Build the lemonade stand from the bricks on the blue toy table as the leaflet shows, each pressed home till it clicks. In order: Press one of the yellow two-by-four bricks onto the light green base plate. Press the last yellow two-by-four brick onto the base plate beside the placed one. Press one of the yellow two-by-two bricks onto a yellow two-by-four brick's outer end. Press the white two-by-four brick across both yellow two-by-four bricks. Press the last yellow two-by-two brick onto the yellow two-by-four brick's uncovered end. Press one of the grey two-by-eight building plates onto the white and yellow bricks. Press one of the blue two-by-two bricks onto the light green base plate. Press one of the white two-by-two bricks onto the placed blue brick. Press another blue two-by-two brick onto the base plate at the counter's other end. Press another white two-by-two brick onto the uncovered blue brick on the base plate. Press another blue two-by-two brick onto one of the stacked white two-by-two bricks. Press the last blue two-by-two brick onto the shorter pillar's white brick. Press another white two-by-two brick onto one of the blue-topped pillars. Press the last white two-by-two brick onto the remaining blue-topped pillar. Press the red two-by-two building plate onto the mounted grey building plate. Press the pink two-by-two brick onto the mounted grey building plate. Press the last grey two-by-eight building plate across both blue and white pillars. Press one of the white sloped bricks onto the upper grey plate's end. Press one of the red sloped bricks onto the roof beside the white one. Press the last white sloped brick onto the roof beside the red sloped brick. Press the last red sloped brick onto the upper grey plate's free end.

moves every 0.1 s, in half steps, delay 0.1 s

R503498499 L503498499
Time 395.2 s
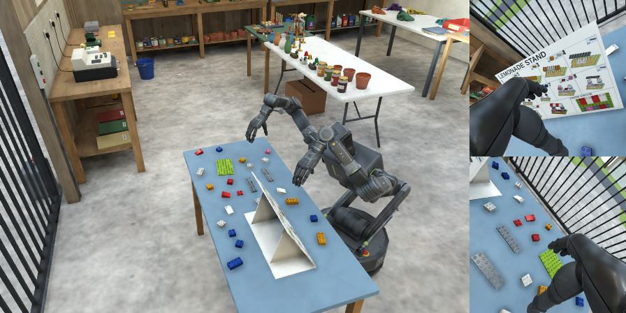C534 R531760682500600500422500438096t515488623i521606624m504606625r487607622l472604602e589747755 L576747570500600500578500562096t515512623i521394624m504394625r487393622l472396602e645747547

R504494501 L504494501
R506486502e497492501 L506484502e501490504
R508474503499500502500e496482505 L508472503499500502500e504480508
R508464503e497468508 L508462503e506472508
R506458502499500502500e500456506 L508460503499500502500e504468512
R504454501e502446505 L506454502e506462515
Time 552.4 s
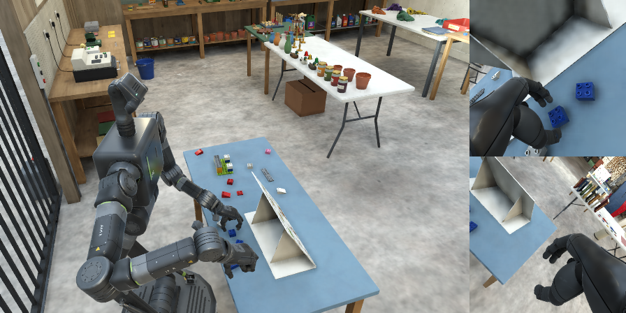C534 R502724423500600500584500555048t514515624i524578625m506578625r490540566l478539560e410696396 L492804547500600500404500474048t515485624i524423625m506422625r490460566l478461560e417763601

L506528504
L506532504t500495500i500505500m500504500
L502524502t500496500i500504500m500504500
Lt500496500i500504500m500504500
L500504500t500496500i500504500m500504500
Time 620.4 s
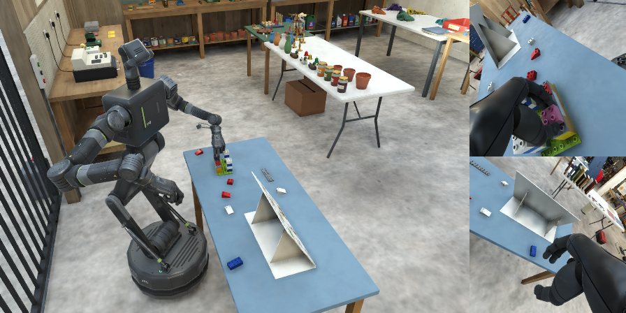C534 R434724503500600500598500520048t514515624i524578625m506578625r490540566l478539560e339696511 L467798693499600499480501598026t516475624i525435625m507434625r490457556l478458551e401735754

L503500501500500500500t500501500i500501500m500501500
L503500501i500499500m500499500
L503498501t500501500i500499500m500499500
L501490502t500501500i500498500m500498500
L501480502t500502500i500497500m500498500
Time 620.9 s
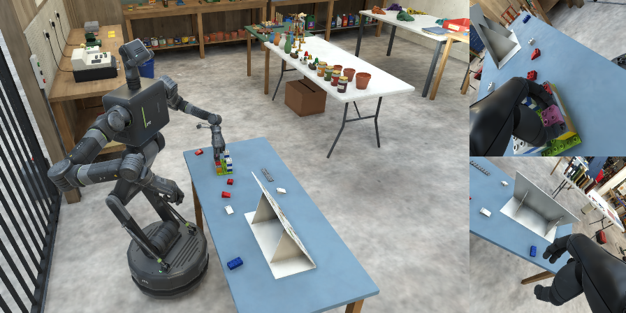C534 R435724503500600500598500520048t514515624i524578625m506578625r490540566l478539560e339696511 L467798693499600499480501598031t516478624i525433625m507432625r490457556l478458551e400735755

L502464499t500507500i500492500m500492500r500502503l500501501
L502454499502500499500t499507500i499491500m500491500r500503504l501503503
L502452499t499504500m499493500r500502507l501502505
L500460500501500497500
L502474499r500500504
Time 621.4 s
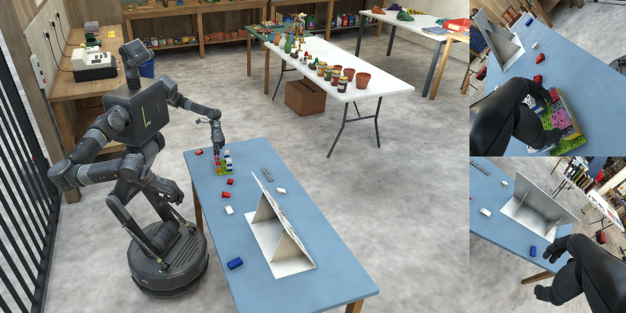C534 R435724503500600500598500520048t514515624i524578625m506578625r490540566l478539560e339696511 L467788693500600500480500598047t515484624i524423625m507423625r490460562l479461556e401732757

L503490501l500500502
Lr500500502
Ll500500502
hold
Lt500501500i500498500m500501500
Lt500506501i498491501m499511495l501500501
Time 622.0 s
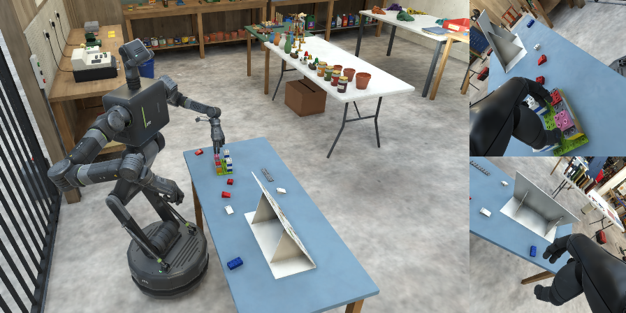C534 R435724503500600500598500520048t514515624i524578625m506578625r490540566l478539560e339696511 L467786693500600500480500598047t515484624i524422625m506422625r490460566l478461559e400730758

Lt500516501i495483501m499526480
Lt500522500i495477499m500531461
Lt500520498i494483497m501518462
Li496491497m501506474
hold
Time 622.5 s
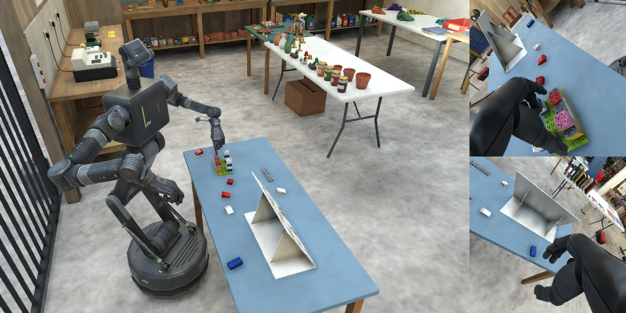C534 R435724503500600500598500520048t514515624i524578625m506578625r490540566l478539560e339696511 L467786693500600500480500598069t515509624i517396624m506455583r490460566l479461560e400730758

Lm500501495
Lt500501500m500501497
hold
L505496498500496500500t500497501i499510502
L523482492500484500500t500492501i499516501e505512491
L547470484500470500500t500487501i500517495e520522485
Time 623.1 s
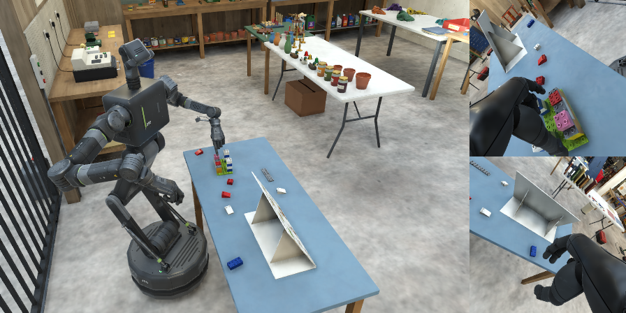C534 R435724503500600500598500520048t514515624i524578625m506578625r490540566l478539560e339696511 L467786693500600500479500598070t515511623i515398624m506457574r490460566l479461560e400731758

L579472472501454502500t500488500i500513488e544538472
L605482460500444500500t500491496i501511484e564550457
L620492456500440500500t500490490i501506491e574560439
L620496456500440500500t501489483i501503495e574562426
L620498456500438500500t501490486i501502498e576562414
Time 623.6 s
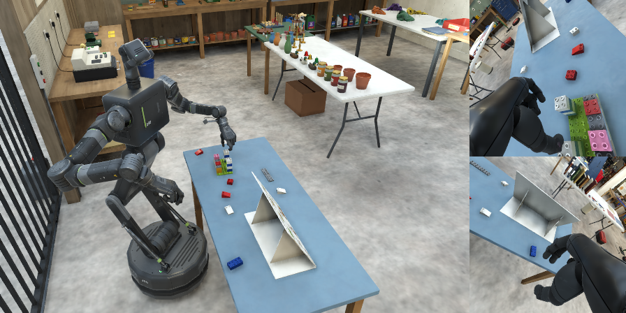C534 R435724503500600500598500520048t514515624i524578625m506578625r490540566l478539560e339696511 L487781685500600500443500582038t515492620i516422609m506457574r490460566l479461560e412740749

L620500456499438498500t499498501i500503498e577556403
L620500456499438498500t499493501i501510497m500500497r500500498l500500498e578548394
L618500455502440499500t499500499i500501500m500499500r501500500l500500499
L618506455502438499500t500494494i500504499m500500499r500500499l500500499
L617516457502438499500t501501496i499495501m500500502r500500501l500500501
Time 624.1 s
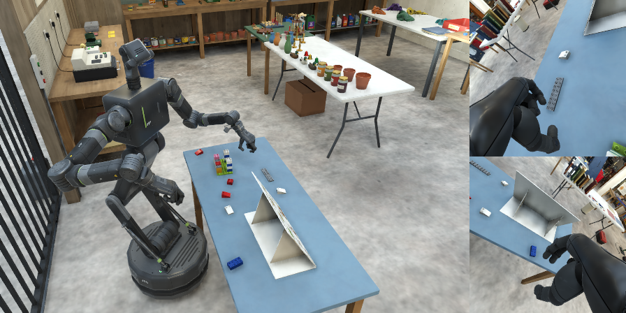C534 R435724503500600500598500520048t514515624i524578625m506578625r490540566l478539560e339696511 L517781674499600500409499542023t515481610i517429606m506456573r490460565l479461558e432753725

L608540461501438497500
L590566467501440497500
L562594477502440499500
L536604487502444499500
L512596493502458499500e508496453
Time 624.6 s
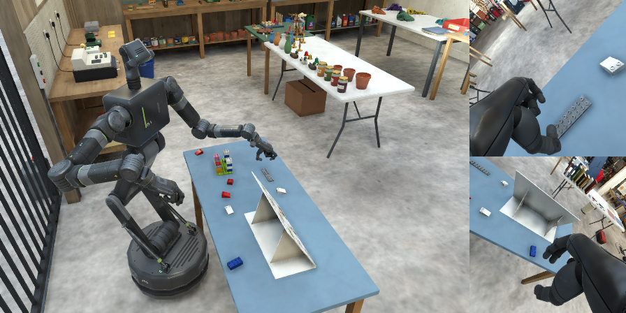C534 R435724503500600500598500520048t514515624i524578625m506578625r490540566l478539560e339696511 L542793665499600500401499490027t516482606i516425607m506456574r490460566l478461559e447754697

L501570497501474497500e508494483
L497540503501486497500e504496498
hold
L497502503
hold
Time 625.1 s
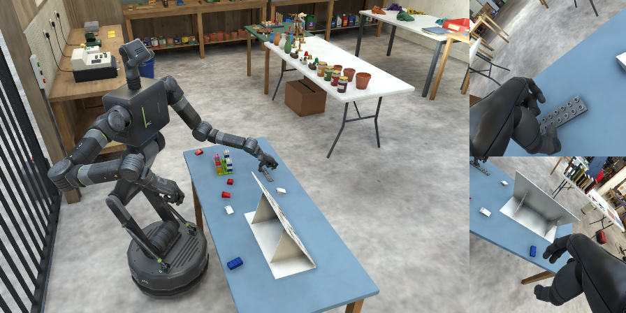C534 R435724503500600500598500520048t514515624i524578625m506578625r490540566l478539560e339696511 L544808664500600500405500468027t516482606i516425607m506456574r490460566l478461559e449753690

hold
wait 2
L500500504
hold
hold
L499498503
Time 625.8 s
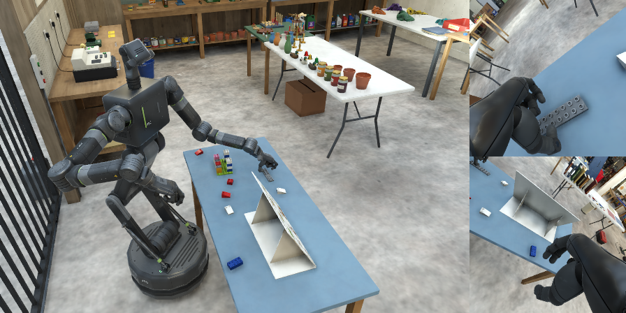C534 R435724503500600500598500520048t514515624i524578625m506578625r490540566l478539560e339696511 L544808664500600500405500468027t516482606i516425607m506456574r490460566l478461559e449753691

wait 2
L499512503t500495500i500505501
L499530503
L498540501i501505500
L498536501498500501500i501505500
L498524501i501505500
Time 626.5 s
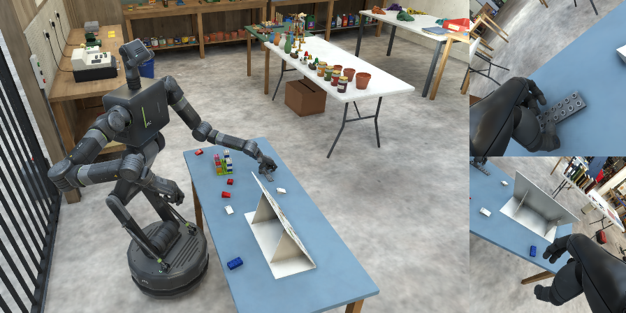C534 R435724503500600500598500520048t514515624i524578625m506578625r490540566l478539560e339696511 L543813664500600500405500468020t516477606i517429608m506456574r490460566l478461559e449753690

L501514502t501498500i501505500
L501508502t501497500i500505500
Lt500497499i500503498m500500499
Lt500496499i500504498m500500498r500500498l501500499
Lt500496498i501505497m500500497r500500497l501500498
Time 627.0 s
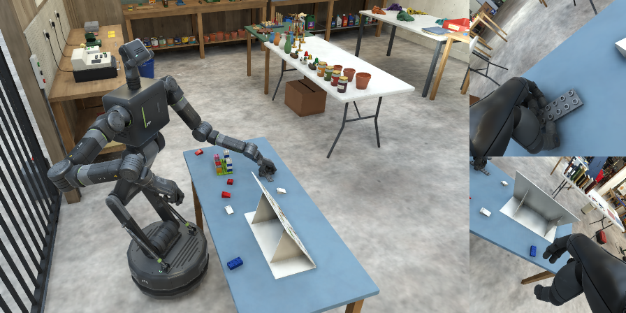C534 R435724503500600500598500520048t514515624i524578625m506578625r490540566l478539560e339696511 L543817664500600499405500468016t517476606i517434608m506456574r490460566l478461559e449752689

Lt500496498i501506497m500500497l500500497
Lt500495498i501507497m500500497r500499498
hold
Lt500495498i501509497m500500498r500499498l500499499
hold
Lt501493498i502510496m500500498r500500498l501499498
hold
Lt500492497i502511495
hold
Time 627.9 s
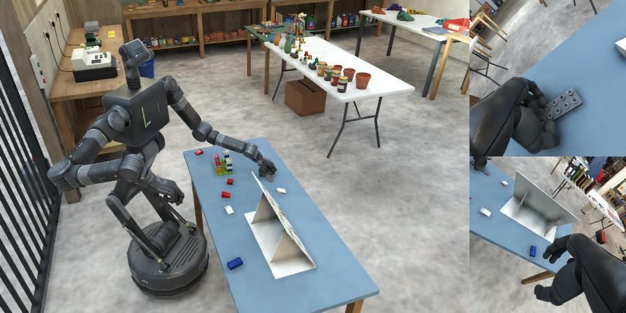C534 R435724503500600500598500520048t514515624i524578625m506578625r490540566l478539560e339696511 L543817664500600499405499468016t517475606i517433608m506456567r490458559l479460554e449752689

Lt500490496i502512494m500499499r500499499l500500499
hold
Lt500489496i502514494m500500498r500499498
hold
Lt501488495i503515493m500500499l500499499
hold
Lt501487494i503516492m500499499r499500499
hold
Lt501485494i503517492m500500499l500500499
hold
L499484503500504500500i503518491m500500499r500499499
L499456503500510500500
L502416504500522500500
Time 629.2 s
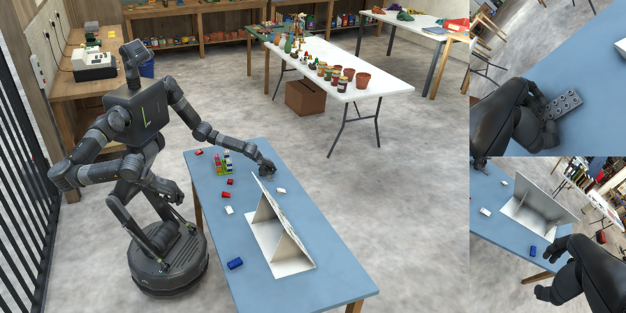C534 R435724503500600500598500520048t514515624i524578625m506578625r490540566l478539560e339696511 L543815664500600500405499470016t517475607i517434608m506455564r490457557l478459551e449753689

L500388504500536500500t500484492m500500499r500500499
L489378509500546500500
L472378521500550500500
L445398539500550500500e480492603
L421426559498552501500
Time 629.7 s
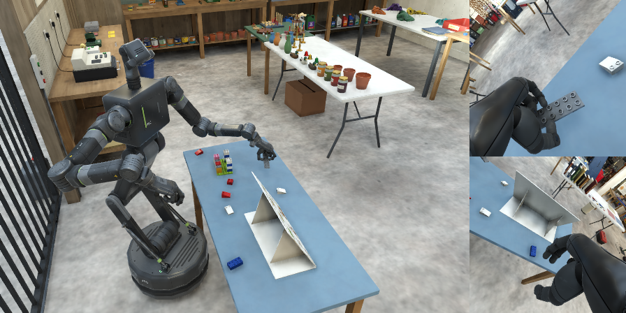C534 R435724503500600500598500520048t514515624i524578625m506578625r490540566l478539560e339696511 L540787667501600500400501503016t517475607i517434608m506455563r490457556l478459551e448753703

L402458571499550503500
L396476576499550503500
L394488577499550503500
L394492577499552503500
L394492577498550501500e412444609
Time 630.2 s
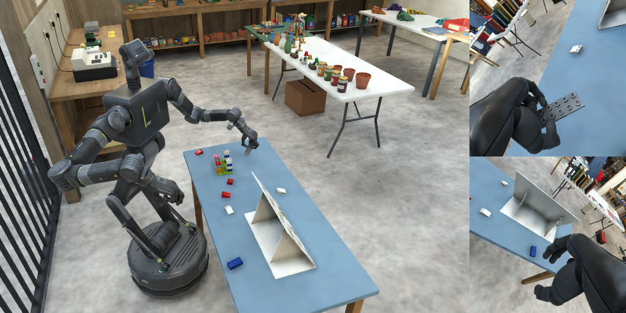C534 R435724503500600500598500520048t514515624i524578625m506578625r490540566l478539560e339696511 L516779684500600500411500545016t517475607i517434608m506455563r490457556l478459551e432748734

L396492576498550501500e410438594
L409494566499544503500
L430494550501534502500
L457498532501520502500
hold
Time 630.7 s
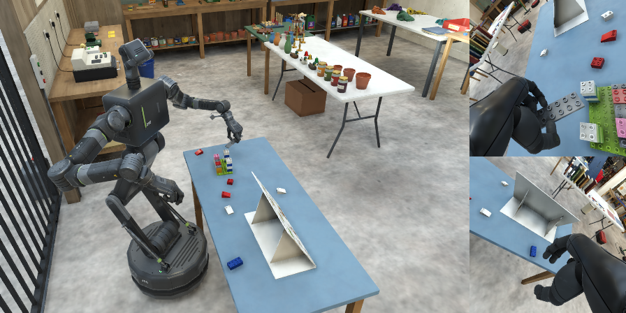C534 R435724503500600500598500520048t514515624i524578625m506578625r490540566l478539560e339696511 L493777700500600500433500574016t517475607i517434608m506455563r490457556l478459551e412734755

hold
L503500501
hold
B500500501
L500500500 B500500507
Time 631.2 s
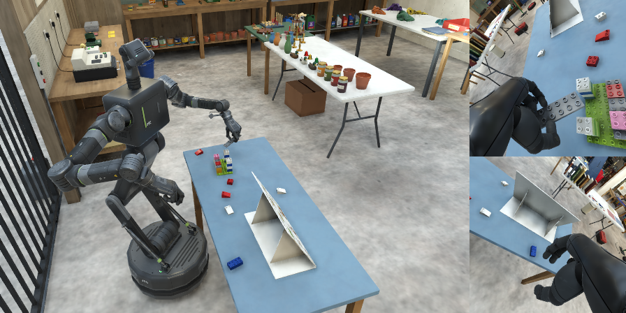C534 R435724503500600500598500520048t514515624i524578625m506578625r490540566l478539560e339696511 L492777701500600500434500575016t517475607i517434608m506455563r490457556l478459551e410733756

B500500518
B500499531
B499499542
B499499552
Lt499484492l500499500 B499499562
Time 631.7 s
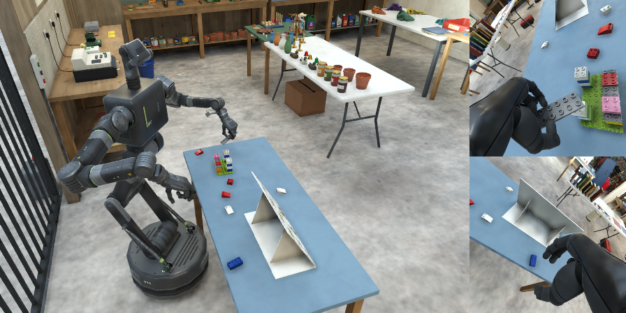C534 R448724509500600500595500530048t514515624i524578625m506578625r490540566l478539560e349696508 L485777712500600500427500568016t517475607i517434608m506455563r490457556l478459551e401733758

B500498569
B500498575
B499498580
B499498580
B499498580
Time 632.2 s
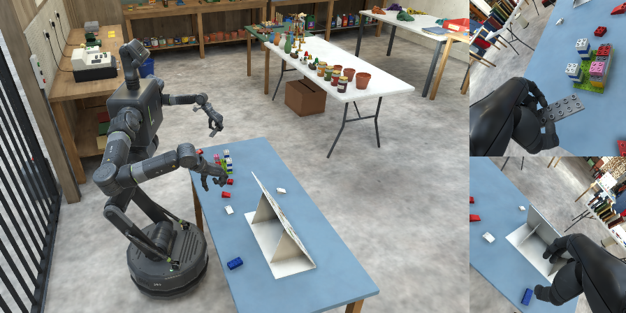C534 R480724530500600500584500554048t514515624i524578625m506578625r490540566l478539560e384696504 L463777736500600500411500546016t516475607i517433608m506455563r490457556l478458551e370733759

B499498577
B499498573
B500498568
L502500500500502500500 B500499558
B500499549
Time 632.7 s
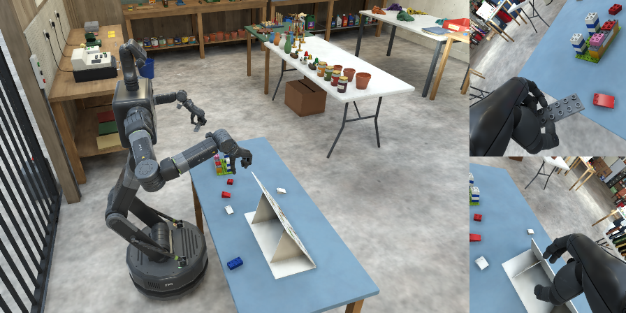C534 R505724560500600500567500574048t514515624i524578625m506578625r490540566l478539560e420696509 L434777753500600500402500522016t516475607i517433608m506455563r490457556l478458551e338733750

B500499537
B500500526
B499500513
hold
hold
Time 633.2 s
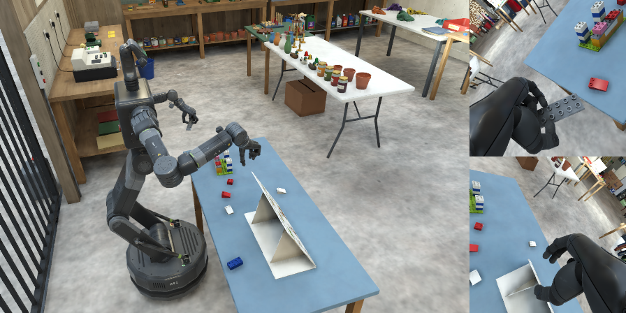C534 R512724573500600500559500581048t514515624i524578625m506578625r490540566l478539560e436696514 L422778758500600500401500512016t516475607i517433608m506455563r490457556l478458551e324733744

L500498500
hold
hold
hold
L503500497
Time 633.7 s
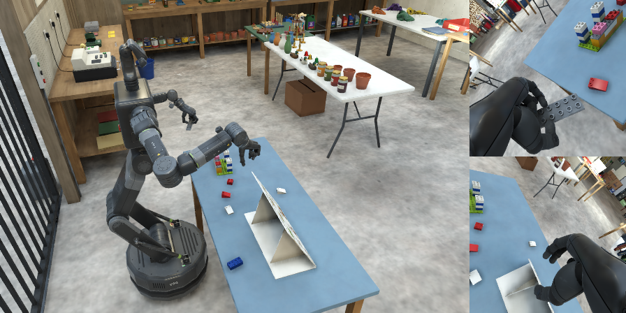C534 R512724572500600500559500581048t514515624i524578625m506578625r490540566l478539560e436696514 L422777758500600500401500512016t516475607i517433608m506455563r490457556l478458551e324733744

L522500478497498501500
L543502453496494501500
L566502429493490502500
L579504413491488501500e571552490
L588502405491488501500e587562478
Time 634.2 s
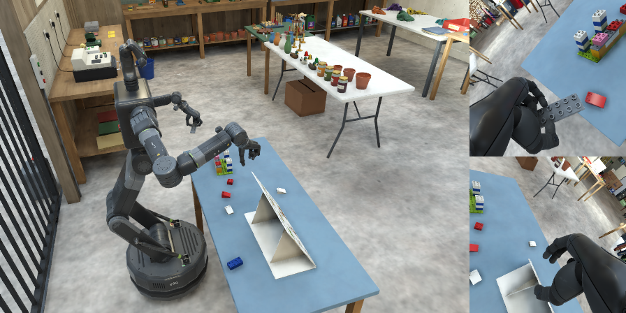C534 R512724572500600500559500580048t514515624i524578625m506578625r490540566l478539560e436696514 L431778747499600496400499508016t516475607i517433608m506455563r490457556l478458551e330737744

L589504403491488501500e595566466
L589504403489488501500
L589504403489488501500
L587504402489488501500
L587504402489488501500
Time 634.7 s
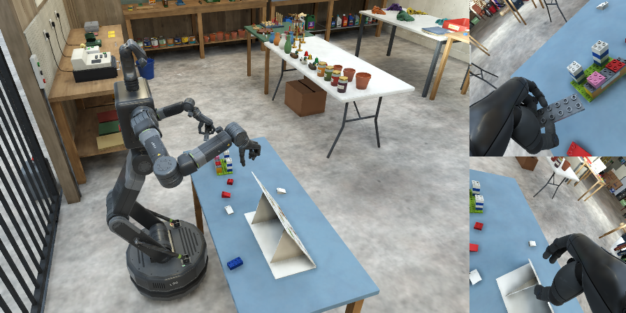C534 R512724572500600500559500581048t514515624i524578625m506578625r490540566l478539560e436696514 L454779722498599488400498497016t516475607i517433608m506455563r490457556l478458551e354752736

L587504402489488501500
L586506404491488501500
L583514407492488499500
L578524412490488499500e570510435
L557536437492490499500e544502464
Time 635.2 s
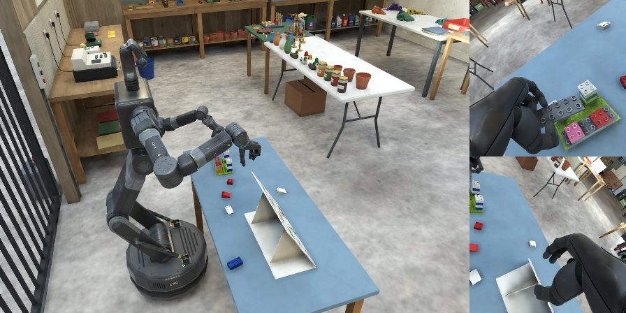C534 R512724572500600500559500580048t514515624i524578625m506578625r490540566l478539560e436696514 L476782697499598479401496487016t515475607i517433608m506455563r490457556l478458551e378760719

L533542465496492499500e520500484
L510530489499496497500
hold
hold
hold
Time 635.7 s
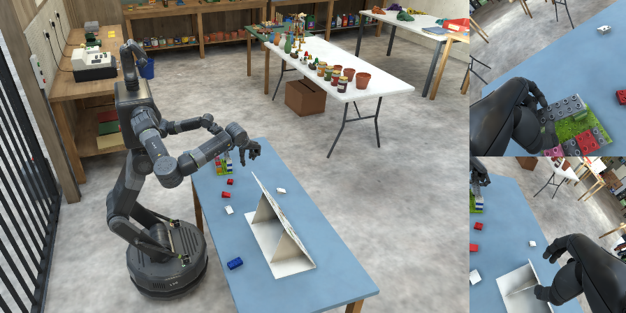C534 R512724572500600500559500581048t514515624i524578625m506578625r490540566l478539560e436696514 L482789689500597476402496483016t515475607i517433608m506455563r490457556l478458551e383760714

L499500502
L504504501498498499500
L509510497494494498500e504498499
L512516496492492497500e505498504
L510518495492492497500e503498505
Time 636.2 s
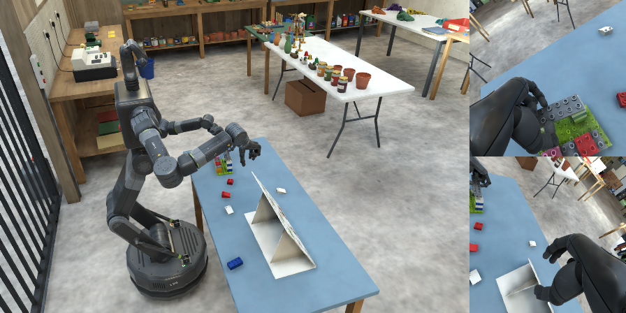C534 R512724572500600500559500580048t514515624i524578625m506578625r490540566l478539560e436696514 L484790689502597474402496480016t515475607i517433608m506455563r490457556l478458551e384760714

L504516499494494498500e499500504
Le499500502
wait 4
Lt501484491i503517491
L500500500500498500500
L500502500
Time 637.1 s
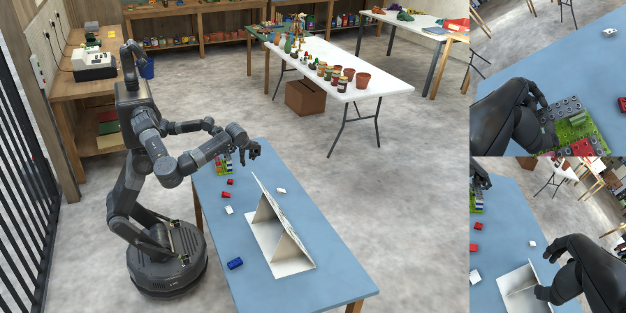C534 R512724572500600500559500581048t514515624i524578625m506578625r490540566l478539560e436696514 L485793688503596471403497477016t515475607i517433608m506455563r490457556l478458551e383760715

L498506499
L497508501
L497510501
hold
hold
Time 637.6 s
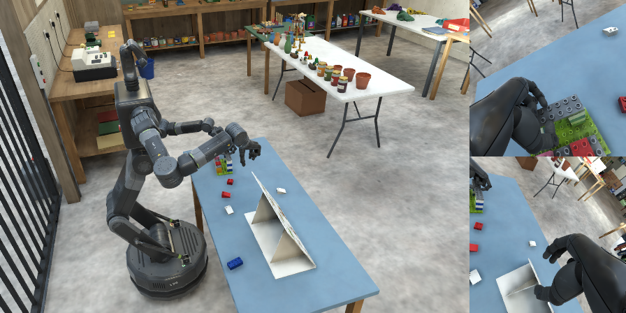C534 R512724572500600500559500581048t514515624i524578625m506578625r490540566l478539560e436696514 L485794688504596471403497477016t515475607i517433608m506455563r490457556l478458551e383760714

L499504502499500502500
hold
hold
L499500502501500498500t501492497i502509497
L499498502503498497500t499500500i500501500
Lt500501500i500499500
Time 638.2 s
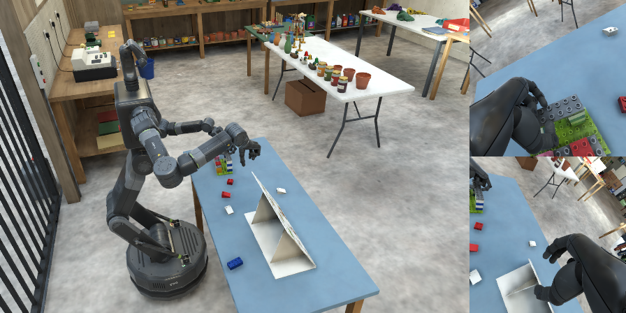C534 R512724572500600500559500581048t514515624i524578625m506578625r490540566l478539560e436696514 L485794688504596471403497477016t515475607i517433609m506455563r490457556l478458551e383760714

L499496502t500502500i500498500
L499488502t500503500i500497500
L497478501t500504500i499495500m500500502r500501501l500501501
L495466503506502500500t499506500i499492499m500501506r500502504l500500503
L489460503514502502500t500504500i499494499m500502507l501501504
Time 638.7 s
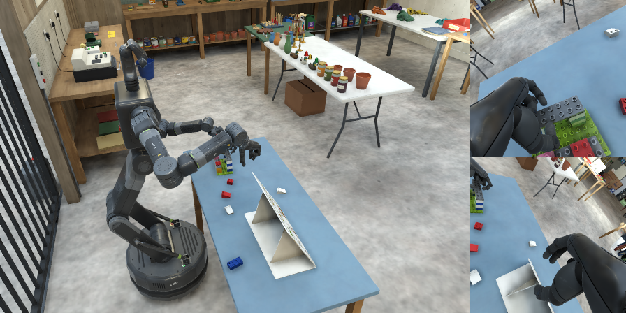C534 R512724572500600500559500581048t514515624i524578625m506578625r490540566l478539560e436696514 L485792688505596472403498476021t515478607i517430609m506455563r490458556l478458551e383760714

L478466503526504504500m500501507r500501507l501502505
L470480503534506507500m500500505l501501503
L470490503532506506500t501500500m500499504r500500504
L476496503526504504500r500500502l500500502
L485498501m500500501
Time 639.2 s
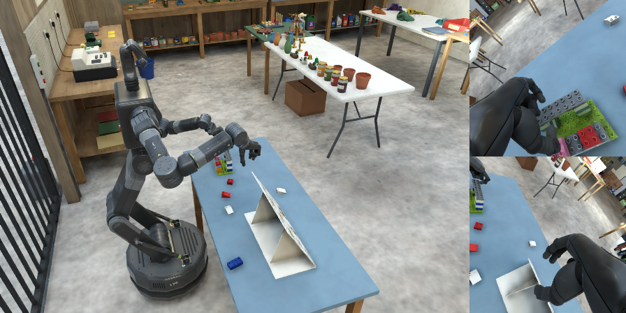C534 R512724572500600500559500581048t514515624i524578625m506578625r490540566l478539560e436696514 L479786689501600493402499479028t516482607i516424608m506456573r490460564l478460557e384760715

Lr500500501
L499498502502500501500
L499500502l501501501
hold
hold
